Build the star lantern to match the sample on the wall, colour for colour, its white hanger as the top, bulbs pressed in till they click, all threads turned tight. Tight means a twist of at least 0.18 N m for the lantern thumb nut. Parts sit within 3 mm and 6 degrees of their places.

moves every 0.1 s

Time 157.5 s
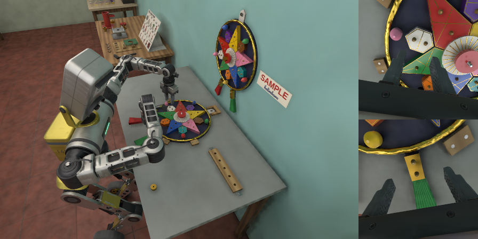C545 R460714440501600500563499422080e474664370 L482706496500600500573500431040e418659529

R520478462 L499500488
R526485450 L498500476
R528491443 L496500460e516487494
R529495441 L494500447e524482490
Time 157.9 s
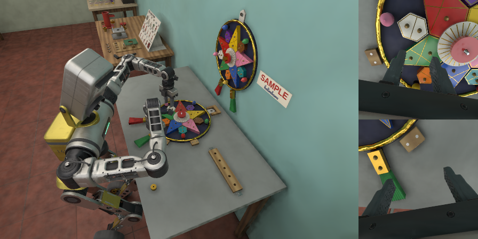C545 R470706420501600500563500422080e477661349 L481706486500600500572500431040e423656528

R530498441 L494500441e530479486
R530500442 L493501439
R529501441 L493500439
R529500441 L493500439
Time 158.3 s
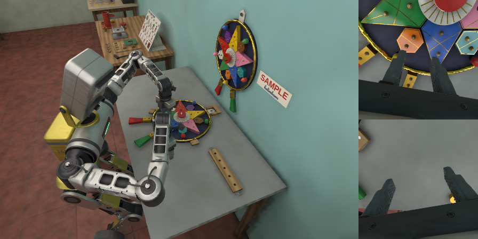C545 R483706395500600500563500422080e474663324 L478706460500600501572501431040e438647519

R530500441 L494500438e540479464
R530500442 L494500438e539480458
R530500442500500500500 L494499438e537483453
R529500442 L494500438e534486449
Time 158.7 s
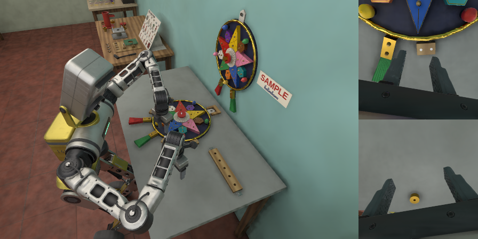C545 R496706369500600500563500422080e466664305 L476706433500600501573501431040e455638501

R529500441 L494500438
R530500441 L494500438
R530500441 L495501438
R528500445 L494504437e516499440
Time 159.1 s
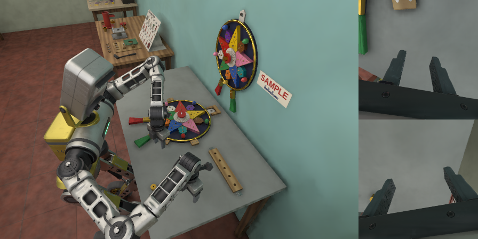C545 R509706343500600500563500422080e458665295 L473707407500600501572501431040e467635476

R524500452 L494509437e511502438
R518500464 L494514438499500499500e507507438
R510500480 L495518438e504513439
R505500493 L495519441e500517442
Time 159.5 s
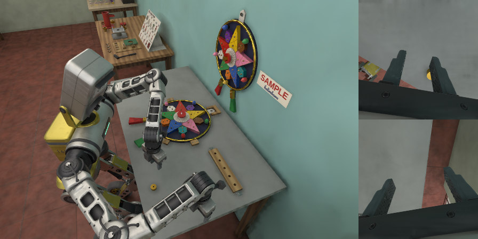C545 R517706328500600500563500422080e456665292 L470712380500600501573501431040e471638449

L496519449e496518450
R500500500 L497517462e495516463
L499512478e497511479
L501507491e499505492
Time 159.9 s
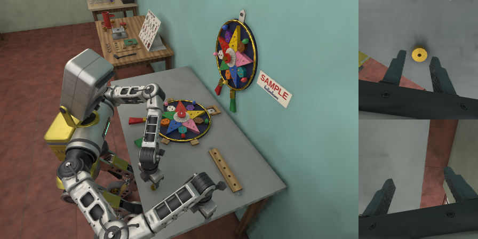C545 R518706327500600500563500422080e456665292 L468719363500600501573500431040e469645432

L501503498
hold
hold
hold
hold
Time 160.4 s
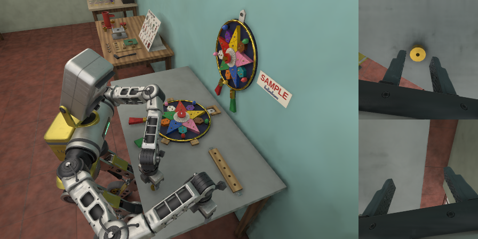C545 R518706327500600500563500422080e456665292 L469720362500600500573500431040e469645432

L500505499
L500509499
L500512499
L500512500
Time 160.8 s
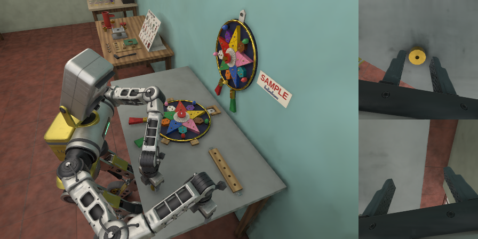C545 R518706327500600500563500422080e456665292 L469724362500600500572500431040e469647431

L500511500
L500508500
L500505500
hold
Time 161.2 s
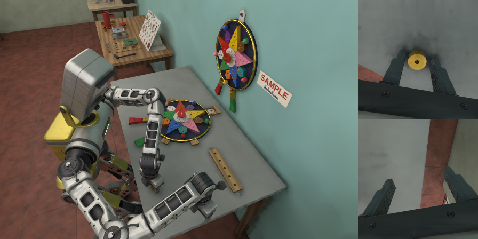C545 R518706327500600500563500422080e456665292 L469727362500600500573500431040e470649430

L500500500
hold
L500500500500500500481
hold
hold
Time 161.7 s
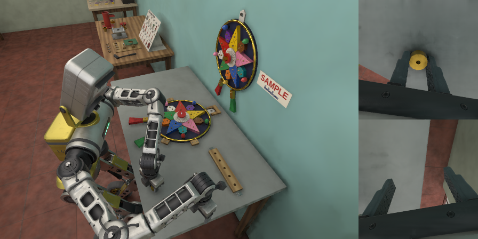C545 R518706327500600500563500422080e456665292 L469727362500600500573500431027e470649430

hold
L501497501
L501483502500499500492
L502469507500498500500
L506466522500493501500
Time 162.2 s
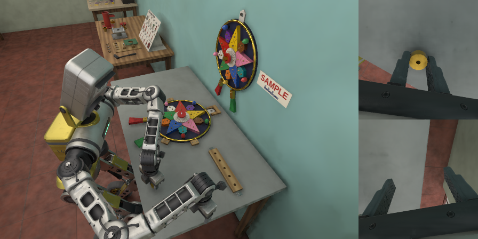C545 R518706327500600500563500422080e456665292 L469720363500600500574500432027e470645433

L511472538500487501500e503477538
L516479553500483500500e502477551
L517485562501480500500e500482559
L518492566501478501500e496488561
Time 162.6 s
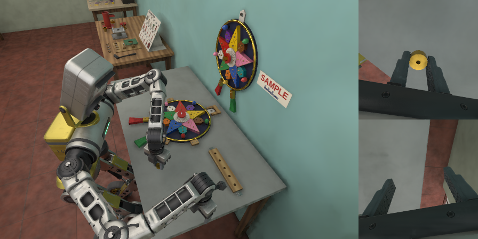C545 R518706327500600500563500422080e456665292 L475710385500600500588500452027e470636454

L519497566501478501500
L519499566501478500500
L519500566501478500500
L519501566501479500500e480501554
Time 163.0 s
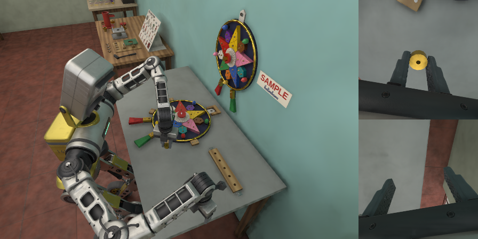C545 R518706327500600500563500422080e456665292 L483709413500600500599500483027e465635480

L519500566501479500500e476502551
L519500566500478500500e474505548
L519500566500478500500e473508543
L519500566501478500500e473510538
